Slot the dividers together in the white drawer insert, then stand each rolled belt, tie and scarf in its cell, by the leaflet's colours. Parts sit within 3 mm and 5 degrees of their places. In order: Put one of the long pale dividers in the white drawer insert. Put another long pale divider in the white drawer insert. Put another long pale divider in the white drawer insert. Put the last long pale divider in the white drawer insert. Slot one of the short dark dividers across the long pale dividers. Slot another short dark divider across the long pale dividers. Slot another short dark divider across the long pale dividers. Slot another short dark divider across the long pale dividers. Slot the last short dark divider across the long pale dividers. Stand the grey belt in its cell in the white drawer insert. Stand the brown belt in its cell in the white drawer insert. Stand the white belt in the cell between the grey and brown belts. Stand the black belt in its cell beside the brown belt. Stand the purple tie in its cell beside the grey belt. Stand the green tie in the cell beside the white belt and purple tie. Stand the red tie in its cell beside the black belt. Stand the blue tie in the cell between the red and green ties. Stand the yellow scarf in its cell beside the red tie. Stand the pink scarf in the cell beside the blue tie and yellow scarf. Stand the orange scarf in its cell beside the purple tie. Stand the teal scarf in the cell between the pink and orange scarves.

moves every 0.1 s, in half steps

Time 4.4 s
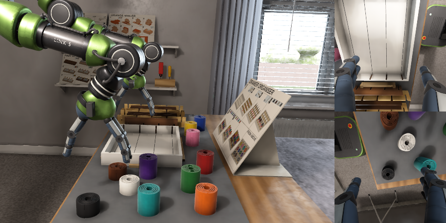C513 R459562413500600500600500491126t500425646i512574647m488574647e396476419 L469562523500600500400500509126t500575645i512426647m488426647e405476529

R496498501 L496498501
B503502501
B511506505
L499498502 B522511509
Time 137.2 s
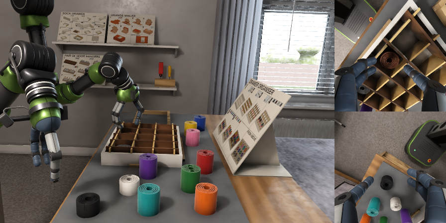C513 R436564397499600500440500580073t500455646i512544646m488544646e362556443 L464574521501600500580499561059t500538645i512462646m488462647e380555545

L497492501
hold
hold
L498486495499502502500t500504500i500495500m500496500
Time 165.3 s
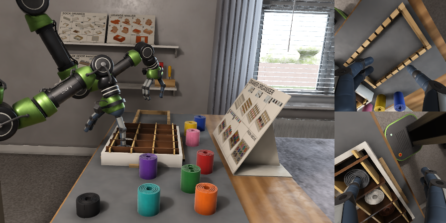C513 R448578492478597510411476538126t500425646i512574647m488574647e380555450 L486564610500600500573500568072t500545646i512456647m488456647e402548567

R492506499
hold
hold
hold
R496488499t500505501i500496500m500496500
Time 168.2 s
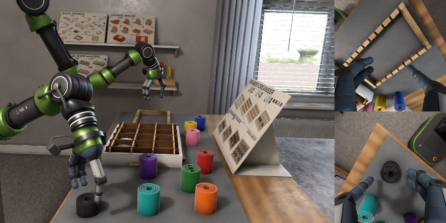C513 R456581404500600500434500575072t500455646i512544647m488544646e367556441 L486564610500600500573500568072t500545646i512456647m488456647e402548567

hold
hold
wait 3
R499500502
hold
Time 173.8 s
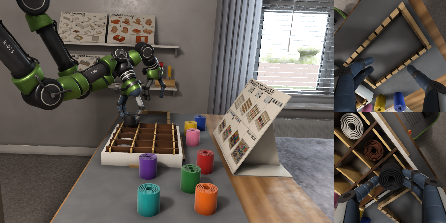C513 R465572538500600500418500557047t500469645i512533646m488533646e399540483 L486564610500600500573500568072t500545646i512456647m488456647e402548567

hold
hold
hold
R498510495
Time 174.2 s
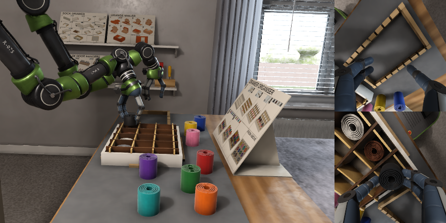C513 R465572538500600500418500557047t500469645i512533646m488533646e399540483 L486564610500600500573500568072t500545646i512456647m488456647e402548567

R498520493
R498526493
R498524495
R497518497
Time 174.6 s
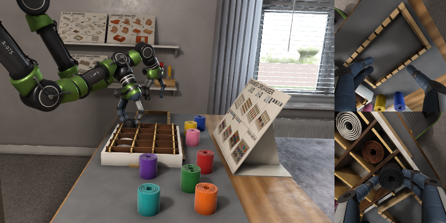C513 R465576537500600500418500557047t500469645i512533646m488533646e398541481 L486564610500600500573500568072t500545646i512456647m488456647e402548567

R496512499
R498504499
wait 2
Rt500517496i500485497m500485497
Rt500506499i500495499m500495499
Rt500499500i500501500m500501500
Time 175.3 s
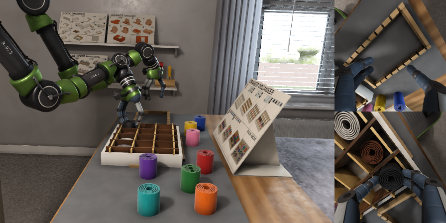C513 R465578537500600500418500557048t500468645i512533646m488533646e398541481 L486564610500600500573500568072t500545646i512456647m488456647e402548567

Rt500498500i500502500m500502500
Rt500497500i500503500m500503500
Rt500496500i500504500m500504500
hold
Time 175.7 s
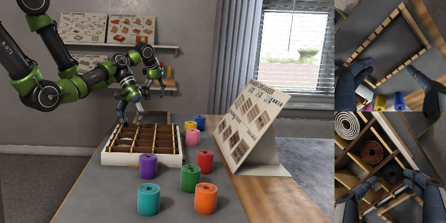C513 R465578537500600500418500557056t500464645i512537646m488537646e398541481 L486564610500600500573500568072t500545646i512456647m488456647e402548567

Rt500497500i500502500m500502500
hold
R499490497
R499482497
R499476497
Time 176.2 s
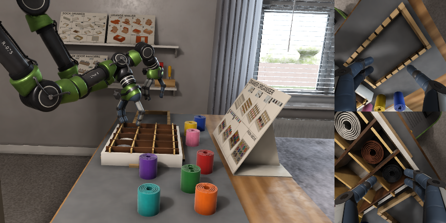C513 R465576537500600500418500557059t500462645i512538646m488538646e398541481 L486564610500600500573500568072t500545646i512456647m488456647e402548567

R496476499
Rt500499500
hold
R499496497
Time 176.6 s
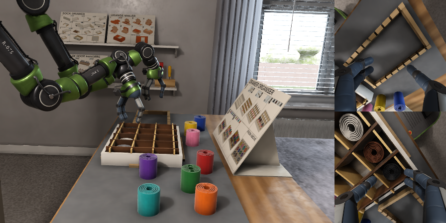C513 R465573537500600500418500557060t500461645i512538646m488538646e399541482 L486564610500600500573500568072t500545646i512456647m488456647e402548567

hold
hold
R496486492t500496500i500504500m500504500
R493474483501496503500t500487500i500513500m500513500
R484470456500488506500t500480500i500520500m500520500
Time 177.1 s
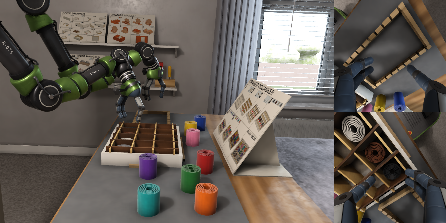C513 R465571536500600500418500557069t500456645i512542647m488543647e399541481 L486564610500600500573500568072t500545646i512456647m488456647e402548567

R475478427500478511500t500477500i500523500m500523500
R467488401502472513500t500476500i500523500m500523500
R461494389505468517500
R459496382505466517500i500509500m500509500
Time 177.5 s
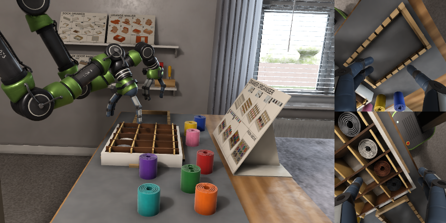C513 R459569521492600501410492543126t500427646i512571647m488571647e394547471 L486564610500600500573500568072t500545646i512456647m488456647e402548567

R459498382505466517500i500503500m500503500
R460504384505466517500
R461508389507468515500
R463514400507470515500
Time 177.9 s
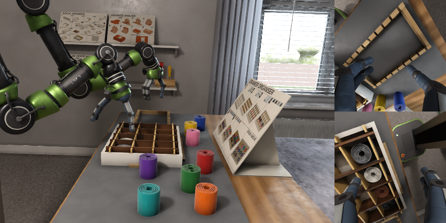C513 R452569501482598502404482523126t500425645i512574647m488574647e386553457 L486564610500600500573500568072t500545646i512456647m488456647e402548567

R467520412506474513500
R476526434503482510500
R486528457502488505500
R493522478
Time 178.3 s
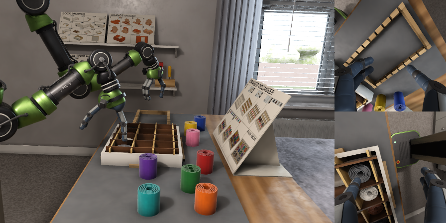C513 R448573488475597502404475510126t500425645i512574647m488574647e379555449 L486564610500600500573500568072t500545646i512456647m488456647e402548567

R495516490
R497512497
R496512499
R498512499
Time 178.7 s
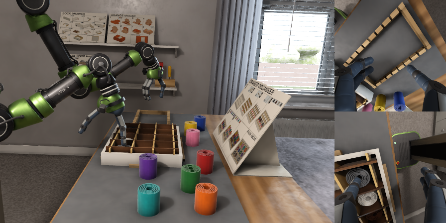C513 R447576487475597502404475508126t500425645i512574647m488574647e377555447 L486564610500600500573500568072t500545646i512456647m488456647e402548567

R496510499
R496506501
R494504500
R494500500
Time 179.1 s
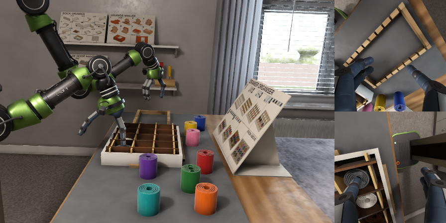C513 R447578487475597502404475509126t500425645i512574647m488574647e377555447 L486564610500600500573500568072t500545646i512456647m488456647e402548567

R492500499
hold
hold
Rt500501501
hold
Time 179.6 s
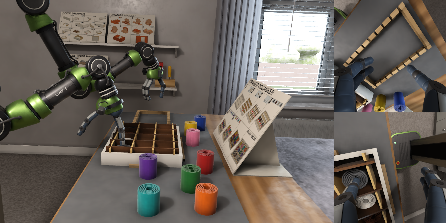C513 R446578487475597502404475509126t500424645i512574647m488574647e376556447 L486564610500600500573500568072t500545646i512456647m488456647e402548567

hold
R501494498
R501492498t500502501
R503496497
R503504497
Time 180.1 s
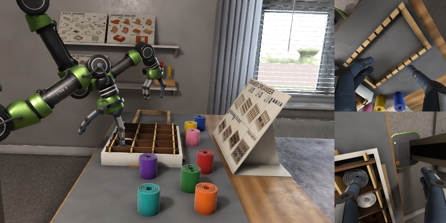C513 R447577487475597502404475509126t500426646i512574647m488574647e377555447 L486564610500600500573500568072t500545646i512456647m488456647e402548567

R501506498t500499500
R496504499t500499499
R494502500
R494502500
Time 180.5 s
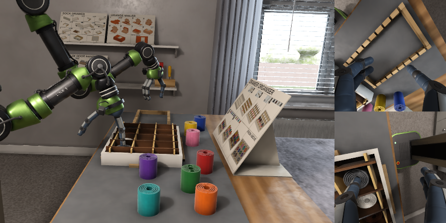C513 R447578487475597502404475509126t500425646i512574647m488574647e376556447 L486564610500600500573500568072t500545646i512456647m488456647e402548567

hold
hold
R496500499
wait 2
R498496499t500502501
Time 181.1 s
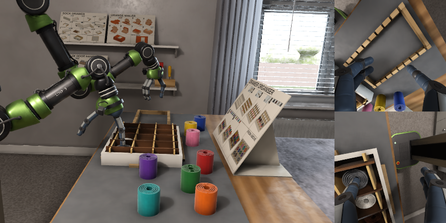C513 R446578487475597502404475509126t500424645i512574647m488574647e376556447 L486564610500600500573500568072t500545646i512456647m488456647e402548567

R501492498
R503496497
R505502498
R501506498
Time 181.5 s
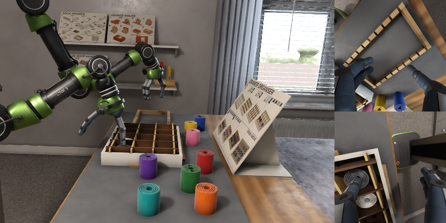C513 R447577487475597502404475509126t500426646i512574647m488574647e377555447 L486564610500600500573500568072t500545646i512456647m488456647e402548567

R496504499t500499500
R494504500
R494504500
hold
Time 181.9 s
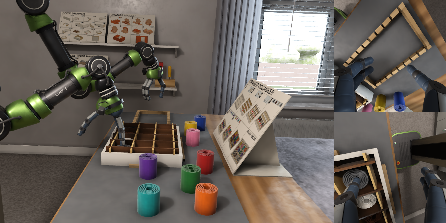C513 R446578487476597502403475509126t500424645i512574647m488574647e376556447 L486564610500600500573500568072t500545646i512456647m488456647e402548567

R496502499
R496502499t500501500
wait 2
R499498497t500502501
R501494498
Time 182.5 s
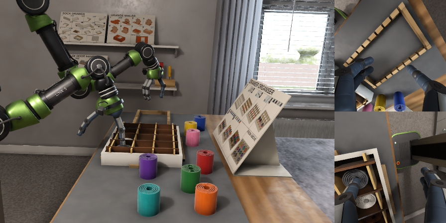C513 R446578487475597502403475509126t500424645i512574647m488574647e376556447 L486564610500600500573500568072t500545646i512456647m488456647e402548567

R503498497
R503502497
R501506498
R496506499
